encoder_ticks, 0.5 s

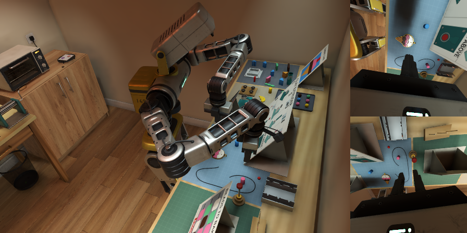R joints 105 59 -91 104 -76 102 47, 410 -277 259, -7 0 -100, -1 -100 0, 24. L joints 105 2 -94 111 -77 82 6, 273 -64 202, 0 0 -100, 98 -20 0, 0. Torso joints 467. Base. Camera 420 -918 982, -29 72 -64, 95 28 -12
3248,2721,1008,3234,1180,3209,2583,24,3246,2076,980,3312,1174,2977,2112,0,467,0,0,2048

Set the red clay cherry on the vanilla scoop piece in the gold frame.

3149,2627,936,3184,1129,3044,2985,24,3245,2076,979,3311,1173,2976,2112,0,467,0,0,2048
